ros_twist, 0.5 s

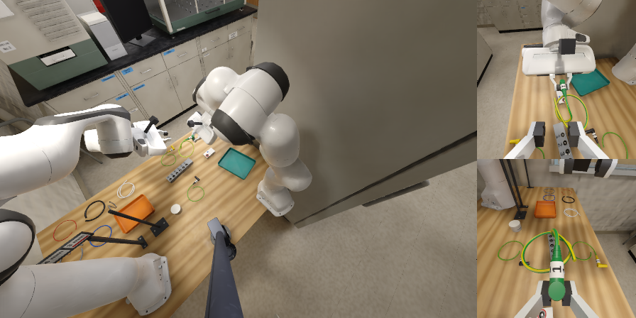R 477 -122 203, -10 86 -50, 99 15 5, 11. L 487 -5 290, 2 -86 -52, -100 -3 0, 26. Camera -104 -36 897, 42 -27 -86, -54 -84 0

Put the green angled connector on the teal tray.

right_twist: {linear: {x: -0.079, y: -0.156, z: -0.015}, angular: {x: -0.41, y: -0.20, z: 0.58}}
right_gripper: {position: 0.000}
left_twist: {linear: {x: 0.001, y: 0.019, z: 0.011}, angular: {x: 0.00, y: 0.00, z: 0.00}}
left_gripper: {position: 0.026}
